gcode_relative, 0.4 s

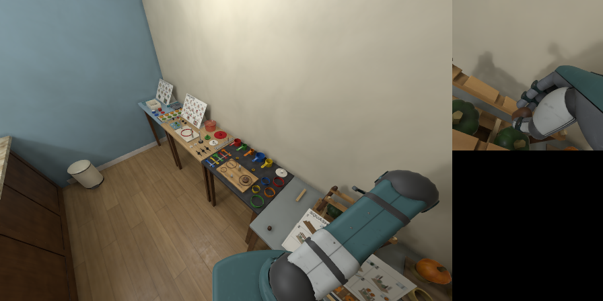R 363 -608 267, -1 -2 -100, 45 -89 2, 16, tips 15 31 124, 24 60 125, 6 64 126. Base. Camera 23 166 1033, 73 -6 -68, -8 -100 0

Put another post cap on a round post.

G91 G1 X-58.3 Y-73.2 Z-4.6 A0.2 B-0.1 C-6.9 S1.2
